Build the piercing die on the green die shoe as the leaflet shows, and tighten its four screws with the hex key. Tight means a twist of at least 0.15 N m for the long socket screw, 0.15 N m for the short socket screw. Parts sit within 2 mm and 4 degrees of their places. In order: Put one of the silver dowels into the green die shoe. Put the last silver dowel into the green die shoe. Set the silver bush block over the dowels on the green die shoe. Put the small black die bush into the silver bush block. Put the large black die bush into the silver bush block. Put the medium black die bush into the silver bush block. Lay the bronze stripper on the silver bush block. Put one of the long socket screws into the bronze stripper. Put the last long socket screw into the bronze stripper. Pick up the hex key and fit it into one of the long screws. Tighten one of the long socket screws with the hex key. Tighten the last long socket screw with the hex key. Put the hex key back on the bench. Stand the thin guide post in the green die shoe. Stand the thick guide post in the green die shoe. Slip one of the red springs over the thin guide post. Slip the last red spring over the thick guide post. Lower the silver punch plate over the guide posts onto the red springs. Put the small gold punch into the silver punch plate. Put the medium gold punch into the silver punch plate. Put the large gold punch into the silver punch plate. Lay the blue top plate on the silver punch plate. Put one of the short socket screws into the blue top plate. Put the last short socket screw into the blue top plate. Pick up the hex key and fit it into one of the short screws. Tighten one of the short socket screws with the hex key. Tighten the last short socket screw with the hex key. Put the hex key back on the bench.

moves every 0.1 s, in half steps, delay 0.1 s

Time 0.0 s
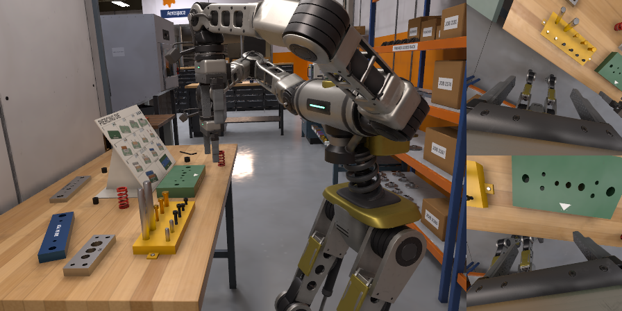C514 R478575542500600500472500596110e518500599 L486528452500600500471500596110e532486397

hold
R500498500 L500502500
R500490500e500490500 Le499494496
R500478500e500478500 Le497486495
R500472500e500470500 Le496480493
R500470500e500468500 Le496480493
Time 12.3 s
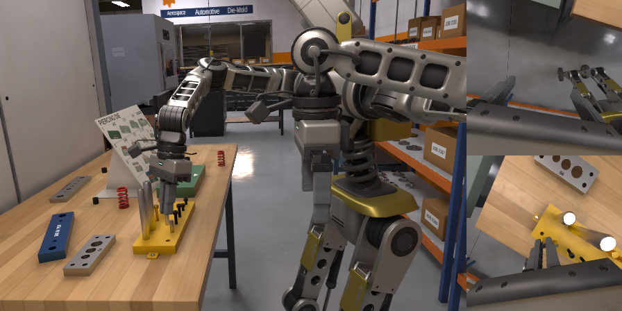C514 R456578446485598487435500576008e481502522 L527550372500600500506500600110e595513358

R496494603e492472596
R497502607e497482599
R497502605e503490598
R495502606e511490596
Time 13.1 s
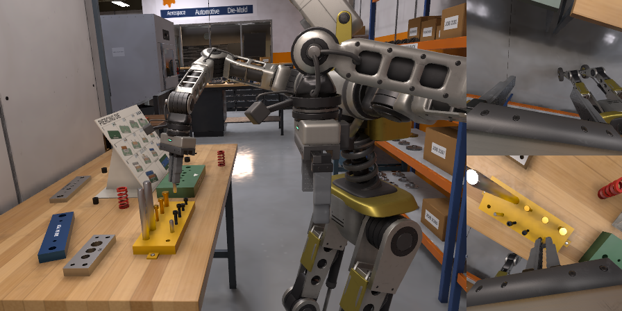C514 R454577491485598486435500576008e485498565 L527550373500600500506500600110e595513358

R497502605e541514593
R497502605e545532591
R495502606e552530587
R495502606e556524576
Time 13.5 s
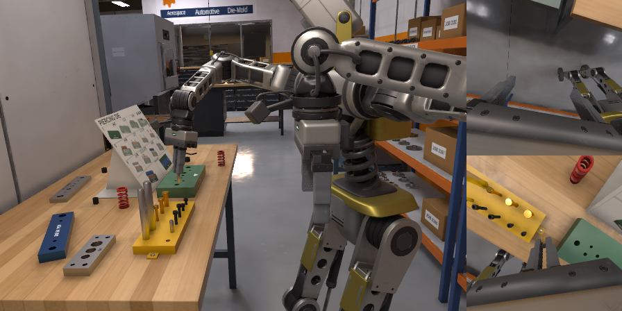C514 R453577514485598486435501576008e495503584 L527550373500600500506500600110e595513358

R496504601e559530571
R496510593e554534558
R497518580e544532543
R499528549e526518523
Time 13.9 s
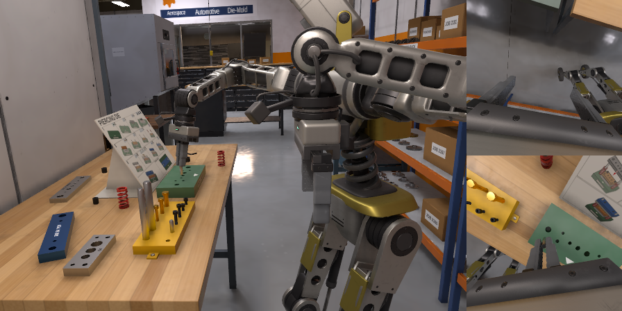C514 R452579535485598487435501576008e507510597 L527550373500600500506500600110e595513358

R498534521
R499522504
hold
hold
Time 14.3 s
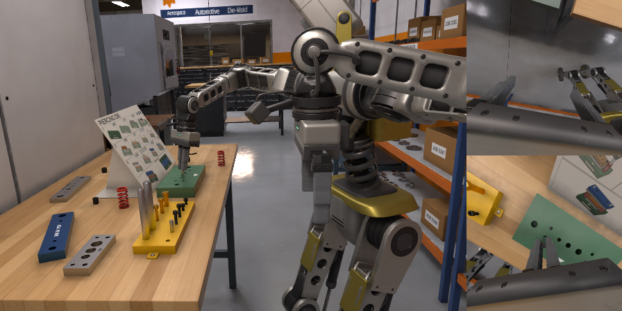C514 R452584539485598487435500576008e507511598 L527550373500600500506500600110e595513358

R500500498
R500502498
R500508500
R500514500
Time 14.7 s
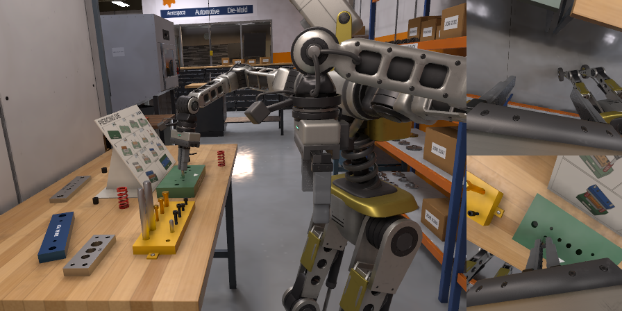C514 R452584539485598487435500576008e507511598 L527550373500600500506500600110e595513358

R500518500
R500518500
R500518500
R500518500
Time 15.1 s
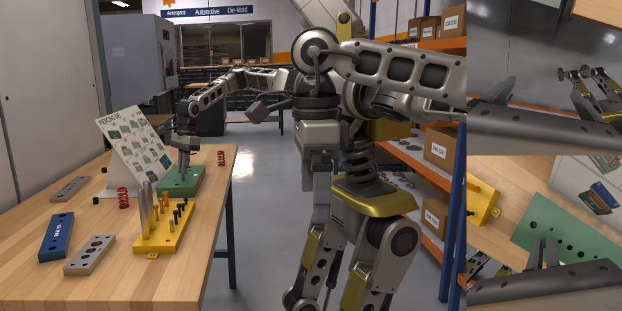C514 R452588539485598487435500576008e506512597 L527550373500600500506500600110e595513358

R500512500
hold
hold
R500504500500500500512
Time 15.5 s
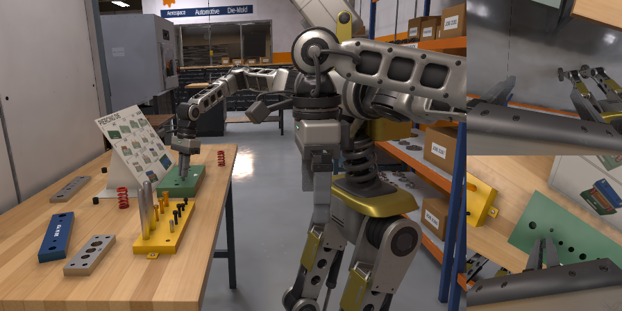C514 R452590539485598487435500576008e506512597 L527550373500600500506500600110e595513358

hold
hold
hold
R500496500
R500480500
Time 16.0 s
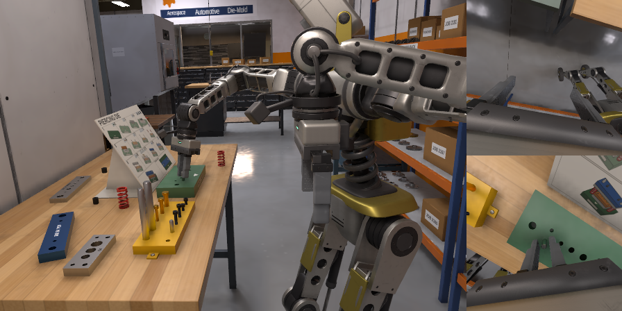C514 R452590539485598487435500576020e506512597 L527550373500600500506500600110e595513358

R502460498
R501450485
R501450467498500500508
R502470434497498503500
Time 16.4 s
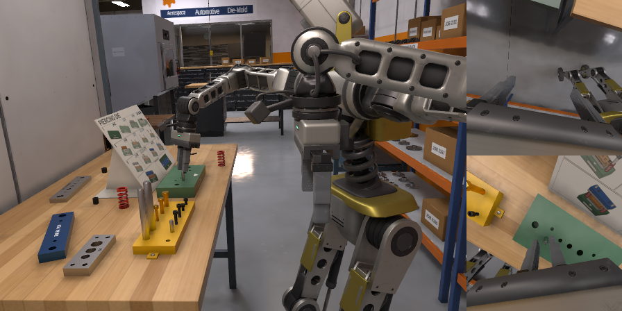C514 R452582537485598487435500576020e506510597 L527550373500600500506500600110e595513358

R504492405e448478450
R505504392497500503500e439480436
R504504390497502505500e442482431
R506506390497500505500e445488426
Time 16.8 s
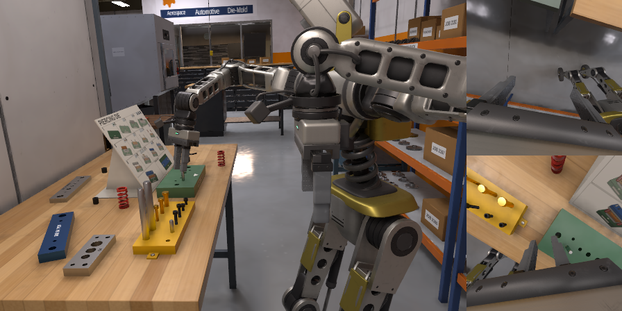C514 R453580517483597485434500576028e494506584 L527550372500600500506500600110e595513358

R506506390495500505500e450492423
R506504390495500503500e453496416
R506504390495500503500e458498413
R506504390497500505500e465496407
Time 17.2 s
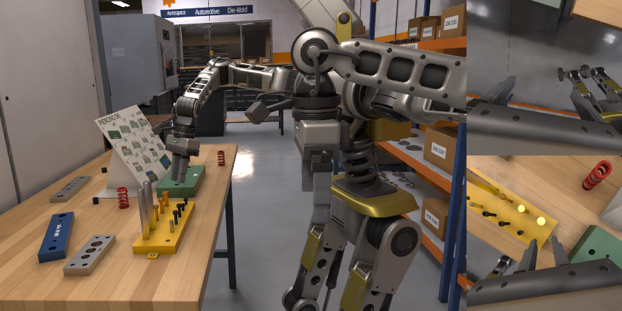C514 R454580493480596482435500576028e484504566 L527550373500600500506500600110e595512358

R507506392497500505500e471502406
R504502390495500505500e477506407
R505504392495500505500e484510409
R504504399e491512414
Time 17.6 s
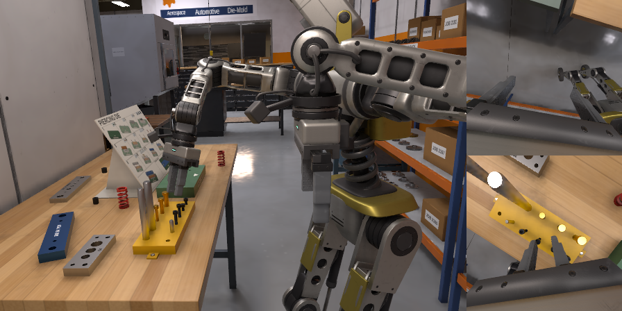C514 R456582469477595480435500576028e479506545 L527550373500600500506500600110e595513358

R504504409497500503500e497510423
R505502429e501508440
R504502452497498503500e502506454
R501502475
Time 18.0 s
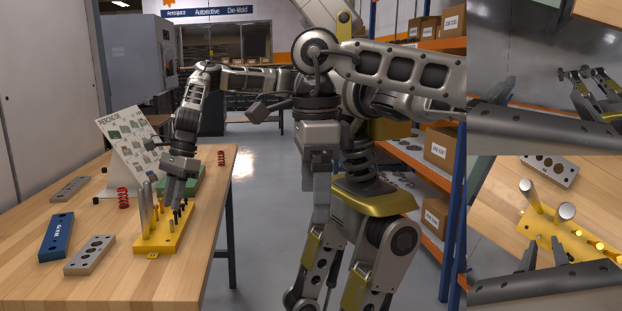C514 R457582452475594478435500576028e479508531 L527550373500600500506500600110e595513358

hold
hold
hold
hold
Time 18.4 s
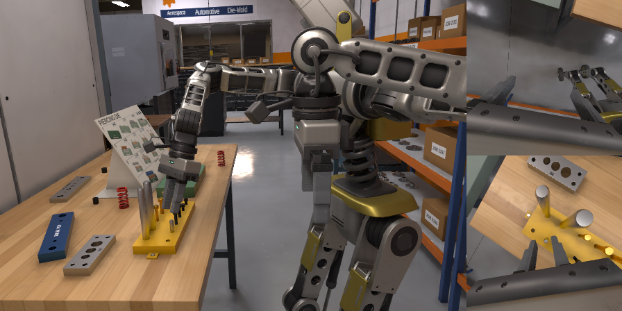C514 R457583450475594477434501575028e479508530 L527550373500600500506500600110e595513358

R500512500
R500526500
R500536500
R498536500
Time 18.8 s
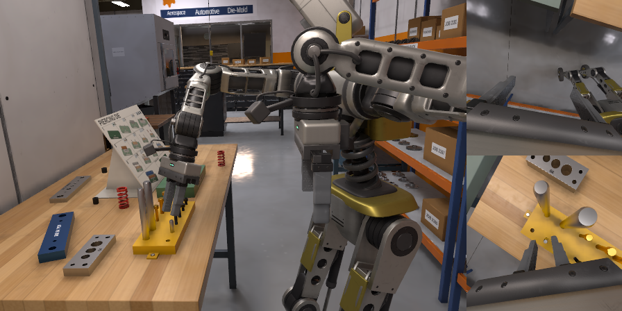C514 R457586450475594477434500575028e478510530 L527550373500600500506500600110e595513358

R500534500
R500528500
R500516500
hold
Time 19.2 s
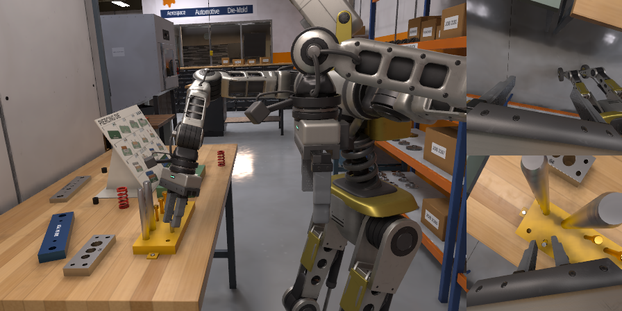C514 R456593450475594477434500575028e478514529 L527550373500600500506500600110e595513358

hold
R500500500500502500472
hold
hold
